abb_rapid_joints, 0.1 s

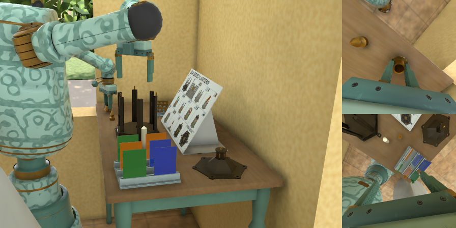R joints 113 36 -89 124 143 -112 80, 358 -113 1104, 0 0 -100, 71 -71 1, 110. L joints 30 83 -53 93 101 -73 -130, 354 536 820, -1 0 -100, -34 94 1, 29. Torso joints 341. Base. Camera 113 -1273 1336, 30 91 -29, 95 -30 2
T_ROB_R: MoveAbsJ [113.2,35.5,-89.1,123.8,143.0,-111.5,79.9], vmax, fine, tool0;
T_ROB_R: g_MoveTo 110.0;
T_ROB_L: MoveAbsJ [30.1,82.8,-52.8,92.8,100.9,-72.6,-130.0], vmax, fine, tool0;
T_ROB_L: g_MoveTo 28.7;
Set_torso [341.5];
Set_base [0.0,0.0,0.0];

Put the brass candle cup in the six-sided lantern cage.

T_ROB_L: MoveAbsJ [32.2,87.9,-50.7,97.8,106.3,-77.8,-127.6], vmax, fine, tool0;
T_ROB_L: g_MoveTo 0.2;
